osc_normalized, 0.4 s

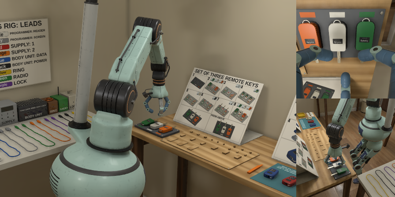R 373 463 69, 0 0 -100, 21 98 0, 47, tips 0 -32 133, 27 16 133, -27 16 133. Base. Camera -509 -1327 770, 40 87 -30, 91 -41 2

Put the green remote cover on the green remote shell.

[-0.074, 0.081, -0.033, 0.000, 0.000, 0.007, 0.34, 0.000, 0.000, 0.000, 0.000, 0.000, 0.000, 0.000, 0.000, 0.000, 0.000, 0.000, 0.000]
